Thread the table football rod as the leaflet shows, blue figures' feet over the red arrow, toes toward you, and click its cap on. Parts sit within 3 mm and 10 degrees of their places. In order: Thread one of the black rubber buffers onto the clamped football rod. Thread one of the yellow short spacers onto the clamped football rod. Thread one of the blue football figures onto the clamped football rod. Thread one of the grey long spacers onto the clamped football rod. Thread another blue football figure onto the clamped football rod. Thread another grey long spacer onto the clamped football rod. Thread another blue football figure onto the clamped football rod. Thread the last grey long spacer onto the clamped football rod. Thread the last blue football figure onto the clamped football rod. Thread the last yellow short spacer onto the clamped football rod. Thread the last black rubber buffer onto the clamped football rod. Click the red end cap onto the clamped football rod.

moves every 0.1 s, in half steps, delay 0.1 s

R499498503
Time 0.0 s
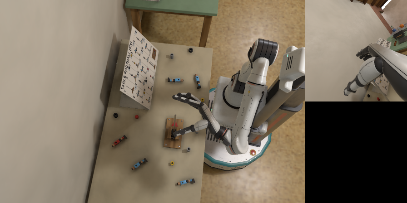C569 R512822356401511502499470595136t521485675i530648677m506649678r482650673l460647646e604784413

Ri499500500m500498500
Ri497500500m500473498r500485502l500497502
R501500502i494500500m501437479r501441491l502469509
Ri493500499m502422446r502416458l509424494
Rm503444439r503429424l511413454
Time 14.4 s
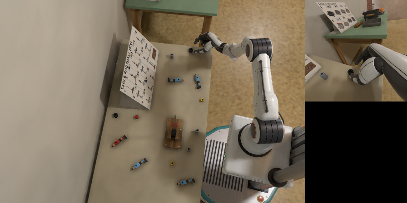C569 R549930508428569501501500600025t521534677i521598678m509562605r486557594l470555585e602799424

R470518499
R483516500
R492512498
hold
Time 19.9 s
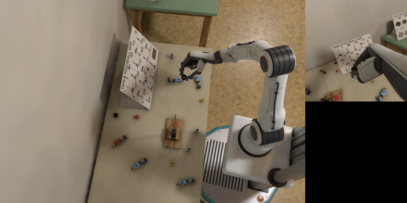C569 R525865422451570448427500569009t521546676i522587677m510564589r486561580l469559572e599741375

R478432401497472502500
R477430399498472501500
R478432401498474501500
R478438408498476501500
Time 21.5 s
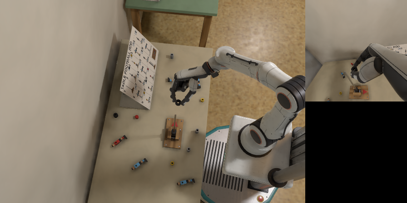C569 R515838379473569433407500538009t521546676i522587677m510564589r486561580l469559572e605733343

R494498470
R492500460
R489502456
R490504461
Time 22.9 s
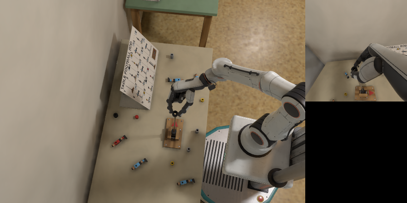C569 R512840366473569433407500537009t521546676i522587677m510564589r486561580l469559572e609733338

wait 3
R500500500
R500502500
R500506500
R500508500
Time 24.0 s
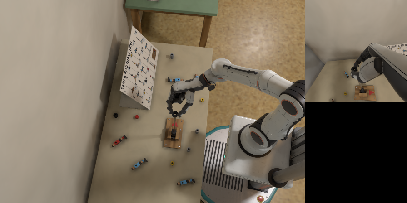C569 R512842366473569433407500537009t521546676i522587677m510564589r486561580l469559572e607733340

R500510500
R500510500
R500498500
hold
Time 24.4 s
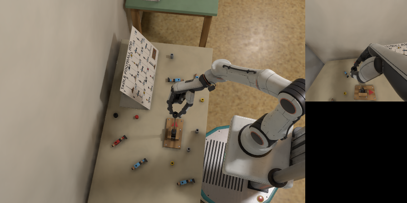C569 R512844366474569433407500537008t524546676i522588678m510564589r486561580l469559572e607733341

hold
hold
hold
hold
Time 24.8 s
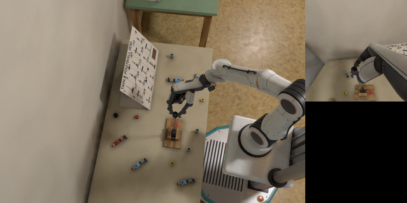C569 R512843366474569433407500537008t523546676i522588678m510564589r486561580l469559572e607733340

hold
R501498502
R501498502500502500500
R501500502
R503504501
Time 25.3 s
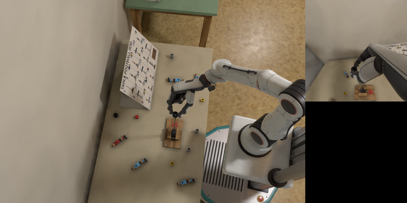C569 R512843366473569433407500538008t523546676i522588678m510564589r486561580l469559572e607733340

R501506502t499516495i502485495
R500508500
R500508500
R500508500
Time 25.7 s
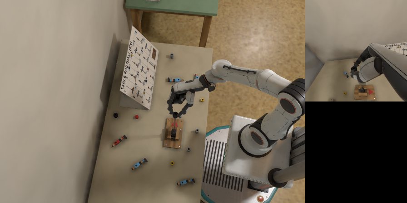C569 R512845366473569433407500537008t523546676i522587677m510564589r486561580l469559572e606733341

hold
hold
hold
R501514502
R503532501
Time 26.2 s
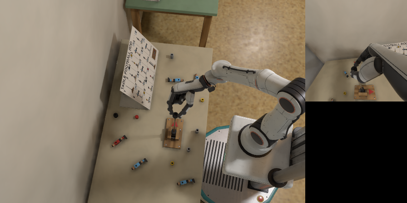C569 R512845366473569433407500537008t523546676i522587677m510564589r486561580l469559572e605733342

R501552502
R501566502
R501578502
R501588502
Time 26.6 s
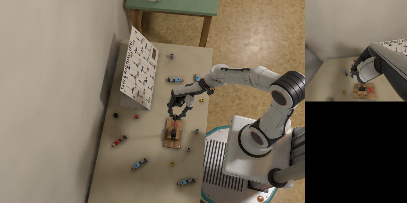C569 R512858366473569433407500537008t522546676i522588677m510564589r486561580l469559572e597735354

R501594502
R501592502
R501592502
R499592503
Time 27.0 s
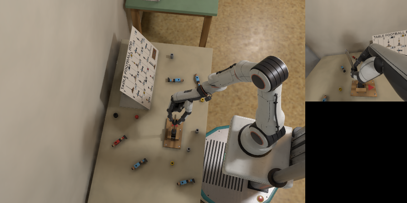C569 R512878366474569432407500537008t522546676i522588677m510564589r486561580l469559572e583744373

R501592502
R501592502
R500584500
R501576502
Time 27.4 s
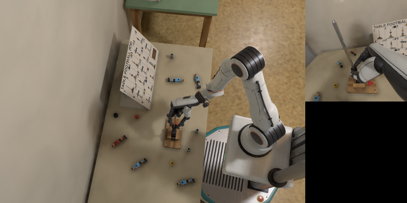C569 R512899366474569432407500537008t522546676i522587677m510564589r486561580l469559572e571759389

R501564502
R501550502
R501538502
R501524502
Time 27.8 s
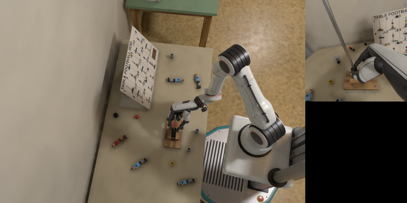C569 R513912366473569432407500537008t522546676i522587677m510564589r486561580l469559572e566770396

R500510500
hold
hold
R501500502t499513496i502489497
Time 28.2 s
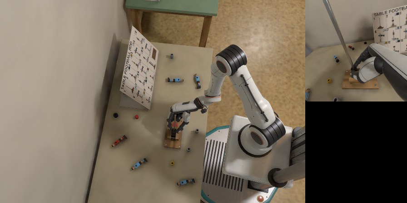C569 R512914366473569433407500537008t523546676i522587677m510564589r486561580l469559572e565771397

R502500503t500504499i501496499
Rt500499500i500501500
Ri499501500
R502498503t499498500i499502500
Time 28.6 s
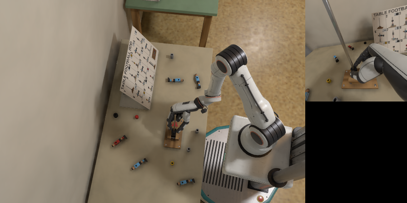C569 R513914367473569433407500537011t523544676i522588677m510564589r486561580l469559572e565771397

R503496505i500502500
R505494511t500496500i500504500
R509490520t500496500m500498504r500499502l501498503
R522490536501508502500t499496500i500503500m500499506r500495505l500499505
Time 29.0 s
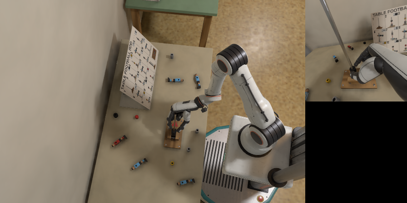C569 R513914369473569433407500538015t523541676i522592677m510564589r486561580l469559572e568770398

R538492552503518501500i500502500m499499511r500497509l501497508
R562500562503528498500m499499509r500499505
R579508569505536497500m500500505r500500503l500500504
R590512571505542497500i499500500m500500503r500500503l500500502
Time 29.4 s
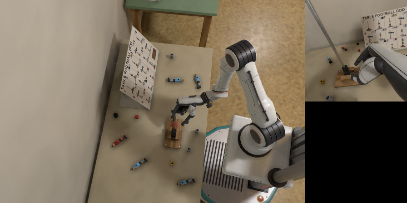C569 R523913381463571440415500552018t522538676i522595678m509561600r486557588l470556580e581769404

R592516570504544495500m500500503l500500503
R595520571504542495500m500500503r500500503l501499503
R595522571502538496500m500500503r500500503
R596524572501536494500m500501503r500500503
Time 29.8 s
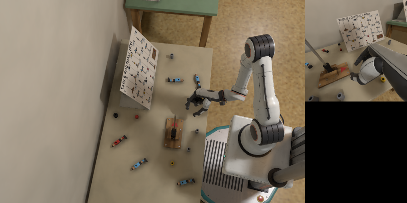C569 R543917398447573457436499577019t522538676i521595678m509561603r486557591l469556584e603772412

R594526573501538494500
R587526566502538496500
R578524560502536496500
R560522548501534494500
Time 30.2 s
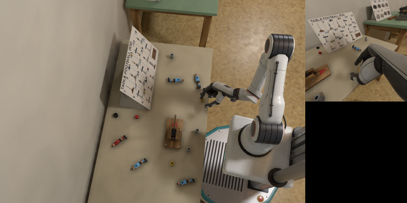C569 R562922414438574474460500592019t522538676i521595678m509562605r486557593l470556584e622776413

R544520535501532494500
R524516520501524494500
R507510507502516496500
R500506500501508497500
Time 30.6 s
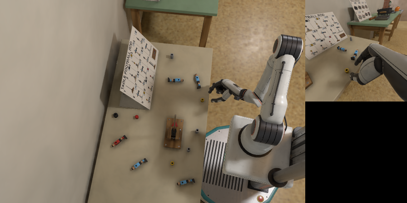C569 R570926421436576487480500598019t522538676i521595678m509562605r486557593l470556584e626780415

hold
hold
hold
hold
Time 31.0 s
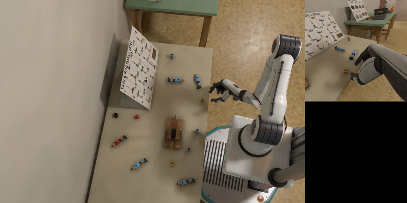C569 R570927421437576488482500598019t522538676i521595678m509562605r486557593l470556584e625780415

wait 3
R483504497
R468508493
R456514489
R453520489
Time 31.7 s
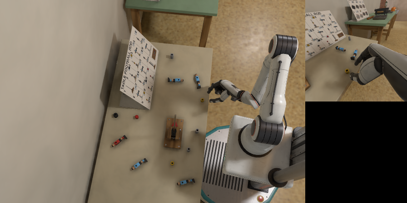C569 R566928421437577488482500598019t522538676i521595678m509562605r486557593l470556584e618782417

R462526490
R471526493
R485522496
R492518496
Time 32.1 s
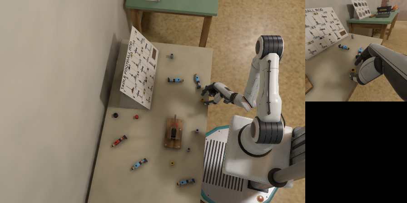C569 R558933419437577488482501598019t522538676i521595678m509562605r486557593l470556584e609789421

hold
R499502498
Rt499499500
hold
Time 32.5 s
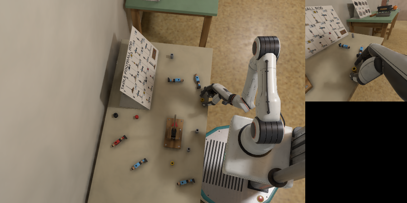C569 R558935419437577488482500598019t522538676i521595678m509562605r486557593l470556584e609790421

Rt499501500i500499500
R502498499t499503500i500496500
hold
Rt499503500i500496500
R500498500t500503500i500496500
Rt500503500i500496500
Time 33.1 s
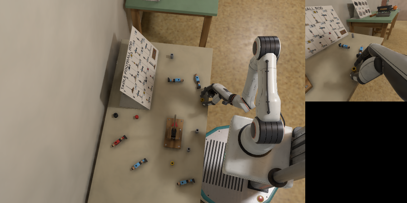C569 R558935419437577488482500598013t521542676i522591678m509562605r486557593l470556584e609790421

Rt500503500i500496500
Rt500503500i501496500
Rt500503500i501496500
Rt500503500i501496500
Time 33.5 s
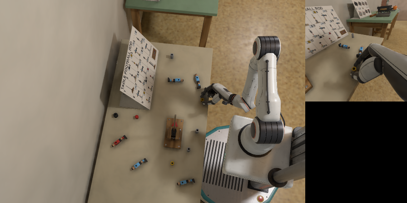C569 R558935419437577488482500598007t522545676i523586678m509562605r486557593l470556584e609790421

Rt500503500i500496500
Rt500502499i500498499
Rt500508498i501492497m500500497r500501497l500500498
Rt501514496i502486495m500499495r500500496l501500496
